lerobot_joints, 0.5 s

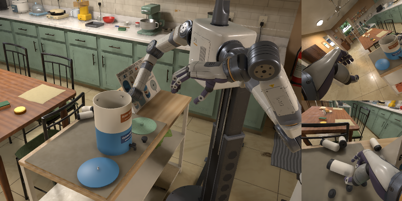R joints 28 57 -80 89 -4 -62 166, 472 -425 861, 49 11 -87, 22 -98 0, 38, tips 15 10 124, 15 83 125, 6 44 75, -9 40 66, -21 39 60. L joints -3 70 53 108 115 -88 -24, 395 429 1432, 30 -28 -91, -66 63 -41, 50, tips 15 -14 125, 21 -79 125, 4 -79 125, -13 -80 121, -27 -82 110. Torso joints 921. Base. Camera 707 1023 1776, -28 -83 -49, -95 31 3
{"right_j1.pos": 27.6, "right_j2.pos": 57.0, "right_j3.pos": -80.5, "right_j4.pos": 89.4, "right_j5.pos": -4.2, "right_j6.pos": -62.0, "right_j7.pos": 165.7, "right_grip.pos": 40, "right_thumb_x.pos": 15.0, "right_thumb_y.pos": 10.2, "right_thumb_z.pos": 124.3, "right_index_x.pos": 15.1, "right_index_y.pos": 83.1, "right_index_z.pos": 125.2, "right_middle_x.pos": 5.9, "right_middle_y.pos": 43.6, "right_middle_z.pos": 74.7, "right_ring_x.pos": -9.5, "right_ring_y.pos": 40.5, "right_ring_z.pos": 65.7, "right_little_x.pos": -21.4, "right_little_y.pos": 39.1, "right_little_z.pos": 59.9, "left_j1.pos": -3.1, "left_j2.pos": 69.6, "left_j3.pos": 52.9, "left_j4.pos": 108.1, "left_j5.pos": 115.0, "left_j6.pos": -88.3, "left_j7.pos": -24.1, "left_grip.pos": 52, "left_thumb_x.pos": 14.8, "left_thumb_y.pos": -14.3, "left_thumb_z.pos": 124.7, "left_index_x.pos": 21.3, "left_index_y.pos": -79.5, "left_index_z.pos": 125.4, "left_middle_x.pos": 3.6, "left_middle_y.pos": -78.9, "left_middle_z.pos": 125.3, "left_ring_x.pos": -12.7, "left_ring_y.pos": -80.0, "left_ring_z.pos": 121.4, "left_little_x.pos": -27.4, "left_little_y.pos": -81.7, "left_little_z.pos": 109.6, "t1.pos": 921.1, "forward.pos": 0.0, "left.pos": 0.0, "turn_left.pos": 0.0}

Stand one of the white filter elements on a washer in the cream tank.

{"right_j1.pos": 23.3, "right_j2.pos": 53.7, "right_j3.pos": -75.4, "right_j4.pos": 84.5, "right_j5.pos": -6.7, "right_j6.pos": -59.7, "right_j7.pos": 164.3, "right_grip.pos": 40, "right_thumb_x.pos": 14.9, "right_thumb_y.pos": 10.7, "right_thumb_z.pos": 124.3, "right_index_x.pos": 15.0, "right_index_y.pos": 83.2, "right_index_z.pos": 125.2, "right_middle_x.pos": 6.0, "right_middle_y.pos": 43.6, "right_middle_z.pos": 74.8, "right_ring_x.pos": -9.5, "right_ring_y.pos": 40.5, "right_ring_z.pos": 65.3, "right_little_x.pos": -21.2, "right_little_y.pos": 39.1, "right_little_z.pos": 60.0, "left_j1.pos": -3.1, "left_j2.pos": 69.7, "left_j3.pos": 52.8, "left_j4.pos": 108.1, "left_j5.pos": 115.0, "left_j6.pos": -88.2, "left_j7.pos": -24.1, "left_grip.pos": 52, "left_thumb_x.pos": 14.7, "left_thumb_y.pos": -14.4, "left_thumb_z.pos": 124.7, "left_index_x.pos": 21.3, "left_index_y.pos": -79.4, "left_index_z.pos": 125.4, "left_middle_x.pos": 3.7, "left_middle_y.pos": -78.6, "left_middle_z.pos": 125.3, "left_ring_x.pos": -12.6, "left_ring_y.pos": -80.0, "left_ring_z.pos": 121.6, "left_little_x.pos": -27.5, "left_little_y.pos": -81.8, "left_little_z.pos": 109.5, "t1.pos": 921.2, "forward.pos": -0.1, "left.pos": -0.1, "turn_left.pos": 0.0}
